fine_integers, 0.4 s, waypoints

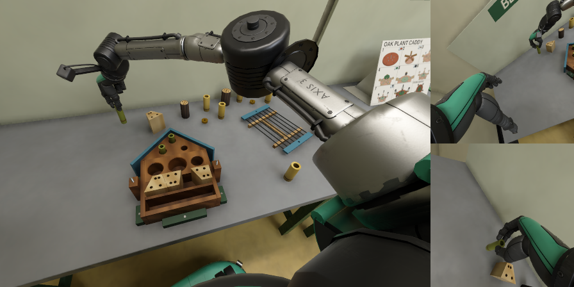R 686 16 148, 0 0 -100, 95 31 1, 12, tips 15 33 124, 24 59 124, 6 62 125, -10 42 56, -22 42 51. L 410 331 396, 0 0 -100, -99 16 0, 96, tips 15 12 123, 21 -106 124, 4 -106 125, -13 -107 122, -28 -104 102. Base. Head -28 43. Camera 115 -38 503, 58 -34 -74, -46 -88 5
68580,1553,14796,18463,25405,91,1233,1544,3311,12401,2376,5921,12434,624,6166,12540,-1005,4202,5618,-2167,4169,5118,41003,33106,39644,-20322,23954,-49,9600,1507,1202,12308,2109,-10567,12423,400,-10620,12530,-1253,-10690,12154,-2813,-10437,10222,0,0,0,-4859,7499

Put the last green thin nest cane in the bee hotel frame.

61316,-3667,19796,18566,25399,-92,0,1540,4250,12124,2299,5676,12354,596,5565,12322,-1018,4227,5588,-2123,4146,5135,40939,33051,39627,-20319,23945,-45,9600,1506,1202,12308,2108,-10567,12423,400,-10620,12530,-1254,-10690,12154,-2813,-10437,10222,1,49,-3,-4855,7496
